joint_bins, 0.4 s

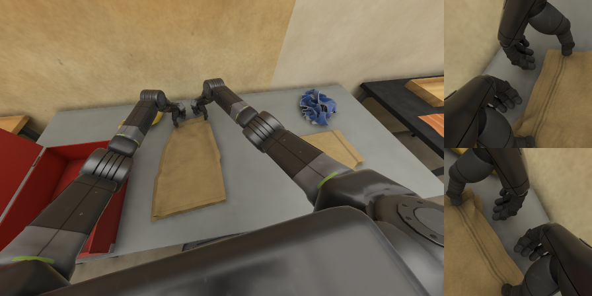R joints 65 -1 -38 30 43 -55 -19, 677 -58 31, -5 -4 -100, 83 56 -6, 52, tips 15 13 124, 21 80 125, 4 81 125, -13 81 122, -28 83 109. L joints 61 2 -41 40 41 -58 -9, 664 56 31, -5 3 -100, -86 51 6, 53, tips 15 -13 125, 21 -80 125, 4 -81 125, -12 -81 122, -28 -83 110. Torso joints 316. Base. Head -14 54. Camera 76 -18 595, 54 -14 -83, -25 -97 1

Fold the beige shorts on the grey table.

128 126 128 123 128 132 126 138 128 128 128 128 128 128 128 128 128 128 128 128 128 128 128 128 126 128 123 128 132 126 141 128 128 128 128 128 128 128 128 128 128 128 128 128 128 128 128 128 128 128 128 128
